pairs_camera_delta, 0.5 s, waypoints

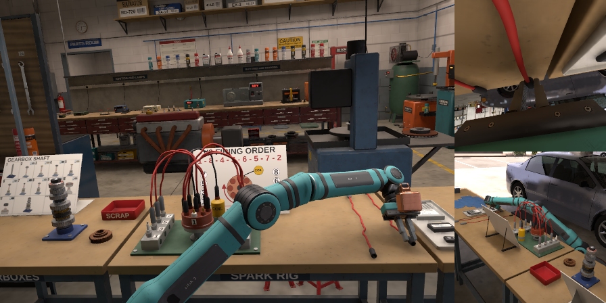R 605 286 1142, 5 82 -57, 100 -7 -1, 16. Base. Camera 598, -7 -97 -22

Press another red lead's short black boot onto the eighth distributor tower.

position x=-178 y=-47 z=-21 rotation rx=+22.9 ry=-1.3 rz=-0.5 grip=-16 | base forward=+0 left=+0 turn_left=+0.0
